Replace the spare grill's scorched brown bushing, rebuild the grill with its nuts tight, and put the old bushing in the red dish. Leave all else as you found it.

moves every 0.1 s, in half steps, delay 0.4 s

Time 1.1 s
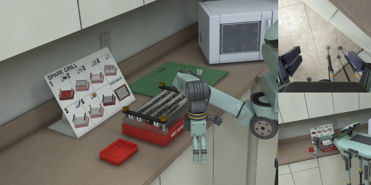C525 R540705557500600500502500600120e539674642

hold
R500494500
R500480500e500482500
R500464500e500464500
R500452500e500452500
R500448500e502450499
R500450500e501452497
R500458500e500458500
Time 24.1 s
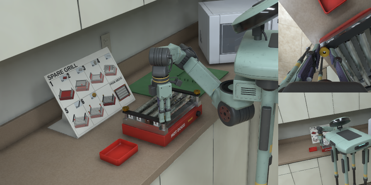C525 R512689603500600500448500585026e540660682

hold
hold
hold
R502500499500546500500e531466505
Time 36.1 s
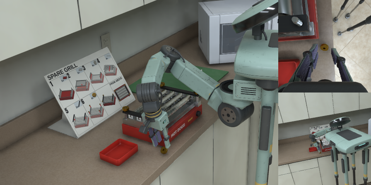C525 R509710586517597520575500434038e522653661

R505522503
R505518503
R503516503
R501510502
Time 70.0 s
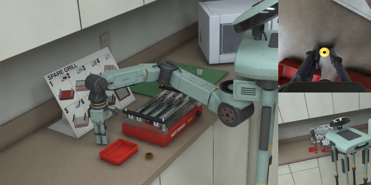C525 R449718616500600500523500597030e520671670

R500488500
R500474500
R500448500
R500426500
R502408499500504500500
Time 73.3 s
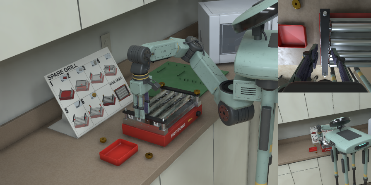C525 R493692616500600500559500581038e549652683

hold
R500500500
hold
hold
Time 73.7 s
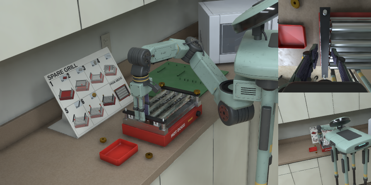C525 R493693616500600500559500581038e549653684

hold
hold
hold
R500500500
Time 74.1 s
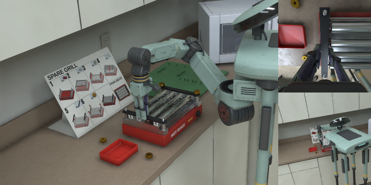C525 R493693616500600500559500581022e549653684

R500492500
R500484500
R500476500
R500474500
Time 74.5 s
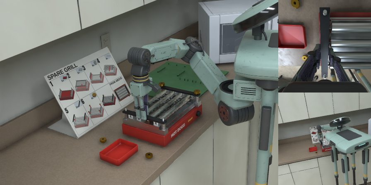C525 R493693616500600500559500581021e549653684

R500474500
R500478500
R500488500
hold
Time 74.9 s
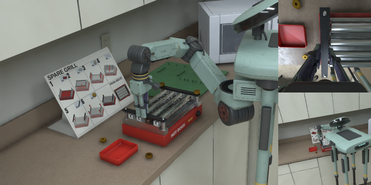C525 R493689616500600500559500581021e549651683

R500500500
hold
R499500498
R489500493
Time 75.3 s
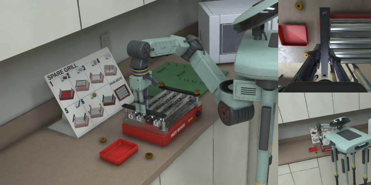C525 R493686616500600500559500581021e549650682

R476500484
R452500467
R430500453e421514456
R414504441e407520444
R405510434
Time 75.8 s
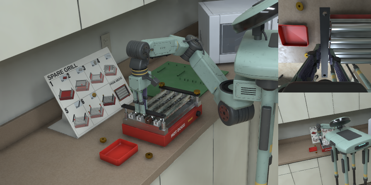C525 R491686615500600500559500581021e547649681

R405514434
R403516432
R401522433
R403526434
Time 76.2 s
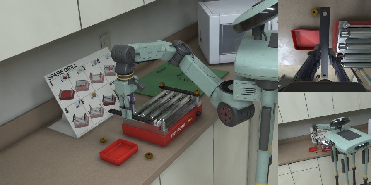C525 R475687604501600500559499581021e530652670

R406530435
R409536437
R422550445
R436566457
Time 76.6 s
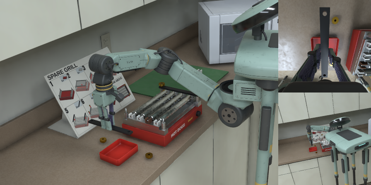C525 R455691590501600500559499581021e515654652

R458580474
R476586484
R490574495
R496554499
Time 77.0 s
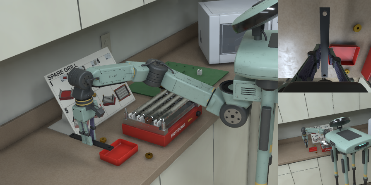C525 R439701579501600500559499581021e505660636

R501532502
R500522500
R500512500
R500506500500500500514
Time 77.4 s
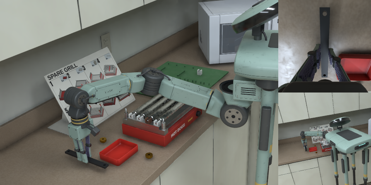C525 R435716577500600500559500581021e502668636

R502502499500500500511
hold
R500500500
hold
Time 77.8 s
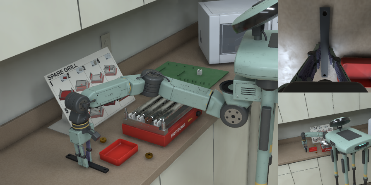C525 R435719577500600500559500581021e502669637

hold
hold
hold
hold
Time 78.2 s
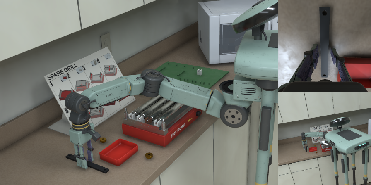C525 R436719577500600500559500581032e502669637

R500486500
R500470500
R503442501
R506420505500502500497
R519410515500510500500
R536414526500520500500
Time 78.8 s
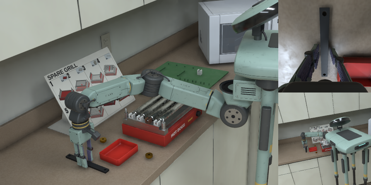C525 R435716577500600500559500581032e502668636

R554428546500532500500
R571444557500542500500
R582458566501550497500
R587466569501550497500
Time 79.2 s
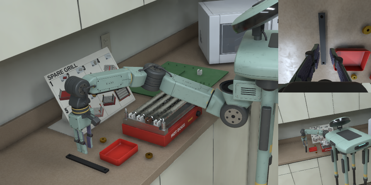C525 R439699580500600500564500577029e506660638

R590472570499550498500e563484587
R593474573499550498500e567492586
R591480574499550496500
R593484573499550496500
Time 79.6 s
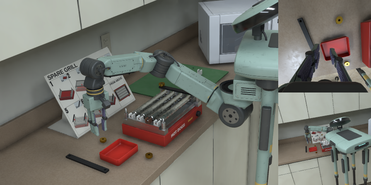C525 R455690592499600500585501553029e517652654

R593490573499550498500e584498572
R593494573501550497500e581514571
R591498574499550498500e585514563
R593500573499550496500
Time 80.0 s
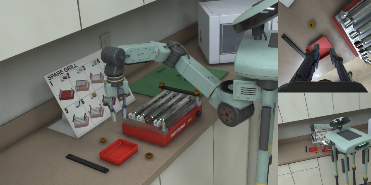C525 R473685607499600500598501521029e533649670

R593500573499550496500
R593502573501548497500
R588502571501548497500
R584502566499548498500
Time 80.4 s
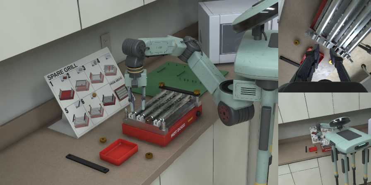C525 R492684621499600500599501486029e552651684

R569506553499540498500
R551514541499530498500
R528522523
R512526511499506498500
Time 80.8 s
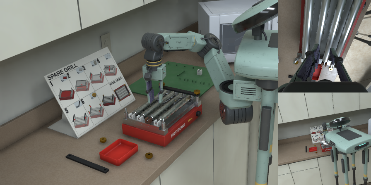C525 R511684636499600500588501453029e576652692

R503518503
hold
hold
hold
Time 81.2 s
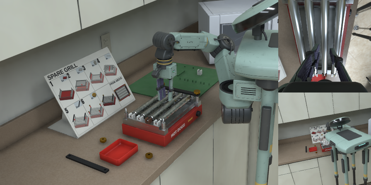C525 R518688641499600500581500442029e586655694

R501510502
R501520502
R501528502
R500528500
R500528500
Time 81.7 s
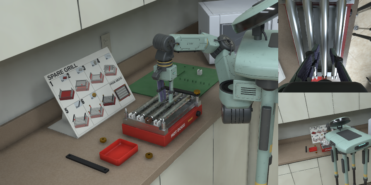C525 R518690641500600500581500441029e586656694

R500522500
R500514500
hold
hold
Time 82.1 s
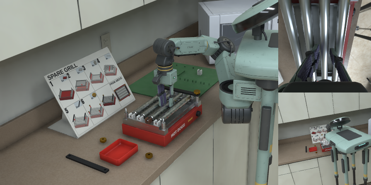C525 R518695642500600500581500442029e587659695

R500500500500500500471
hold
hold
hold
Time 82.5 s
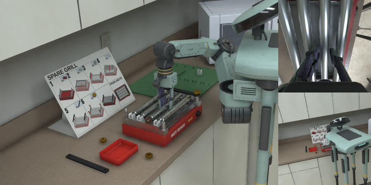C525 R518697642500600500581500442029e587660695

hold
hold
R500498500
R500492500497500503500
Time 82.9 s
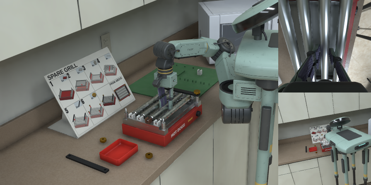C525 R518697642500600500581500442024e587660695

R501484502492500507500
R500482500490500507500
R496484495491500505500
R489488487494500502500
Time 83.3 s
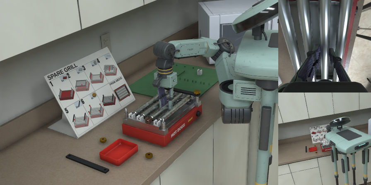C525 R518697642499600499581500442024e587660696

R484492478
R484496478
R488496481
R493488490504500499500
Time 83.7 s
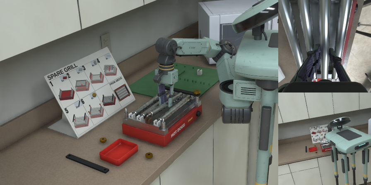C525 R517694641495600493581500441024e588662696

R497478497507500496500
R500472500509500495500
R500474500508500493500e490464482
R500484500
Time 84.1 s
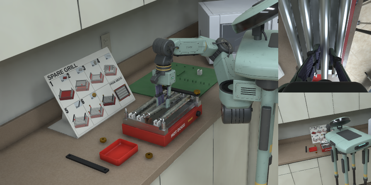C525 R514693637496600494581500442024e584659695

R500492500
hold
hold
R503488503
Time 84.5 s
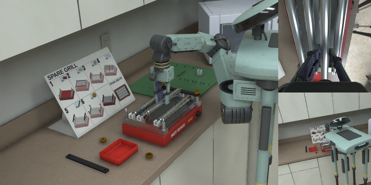C525 R514688637500600499581500441024e581652692

R504478507502500499500
R513474521
R523480539
R537488564
R548494583e583526509
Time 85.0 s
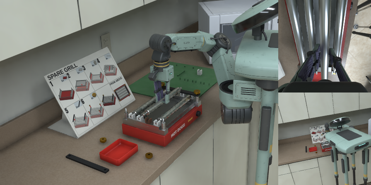C525 R515686637500600499581500441024e582652692

R555500594e602516497
R556500598e612504483
R559500601e609500474
R560498603502498499500e601498468
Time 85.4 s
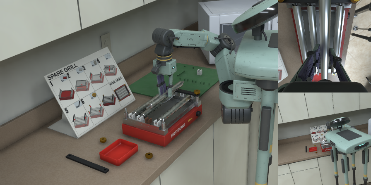C525 R520683647500600500581500442024e593656694

R559498601e591494463
R557498601e576500467
R557498599e564494465
R557500601e555498468
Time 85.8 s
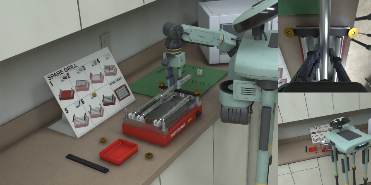C525 R532683667500600499581500442024e614657689

R557500599e542500474
R557498599e532506483
R557498599e525504486
R557504599e518506490
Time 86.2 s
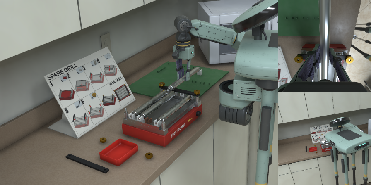C525 R544683688500600499582500442024e629657682

R548518583e516504491
R538534568e515500489
R526558548e518512492
R516578531e519532500
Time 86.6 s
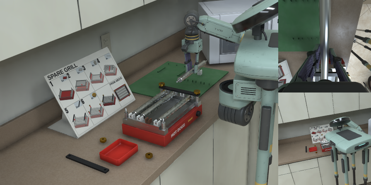C525 R556683708500600499582500442024e634659679

R505590515500498500500e520542504
R501588504
R497568499
R499542498
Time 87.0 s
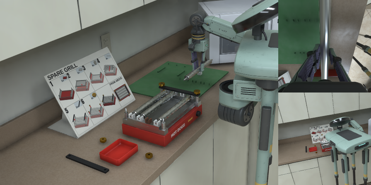C525 R564692721500600500582500442024e638662678

R500516500
R500506500
hold
hold
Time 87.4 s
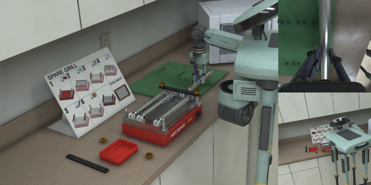C525 R564708722500600500582500443024e640669679

R500504500
R500512500
R500520500
R500520500
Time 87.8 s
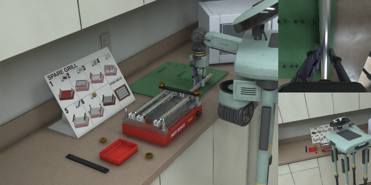C525 R564710722500600500582500443024e641669679

R500518500
R502516499
R502510499
hold
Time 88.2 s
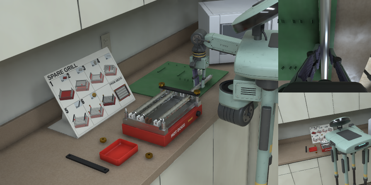C525 R564713722500600500582500443024e641671679

hold
R500500500500500500515
R500500500500500500510
hold
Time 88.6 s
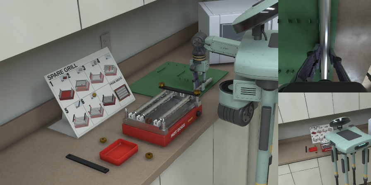C525 R564716722500600500582500443024e642672679

hold
R500494500
R500480500
R497458497
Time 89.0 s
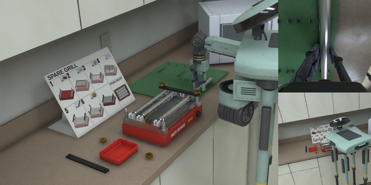C525 R564715722500600500582500443034e642672679

R496432493
R487416479500504500500
R477412461500512500500
R462424441500522500500
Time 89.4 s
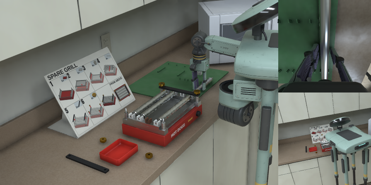C525 R564713722500600500582500443034e641670679

R452440423500532500500e477462499
R445456413500538500500e473484513
R443464407498540501500e466496524
R439470402498540501500e458494526
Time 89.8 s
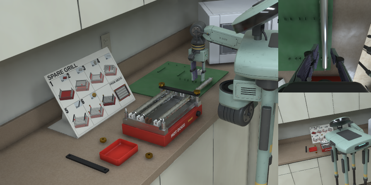C525 R561696716500600500579500438034e638660678

R442478403498540501500e453494525
R441486401498540501500e446494528
R439492402498540501500e440490528
R439498402498540501500e430494531
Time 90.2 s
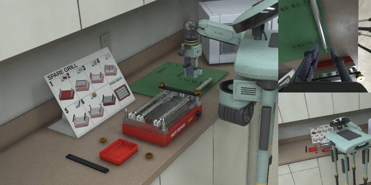C525 R549687698500600500560500420034e631658681

R439500400498542501500e417502535
R436500399498542501500e401506538
R439500402498540501500e403494525
R439500400498540501500e400484515
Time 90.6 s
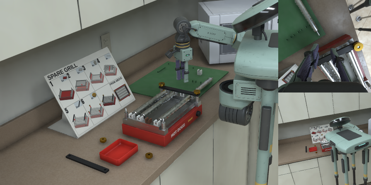C525 R537684678500600501535501406034e619655686

R438502398498542501500e397478506
R439502400498540501500e401470494
R438502398498542501500e398468484
R438500398499542503500e388482483
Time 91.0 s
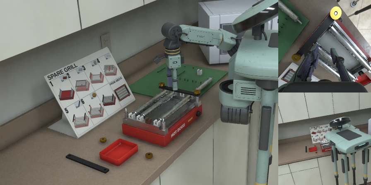C525 R525684658500600501506501400034e599654692

R436500399499542503500e372498482
R441500406498540501500e383498474
R445500415498540501500e392502469
R456504428501536502500e404514474
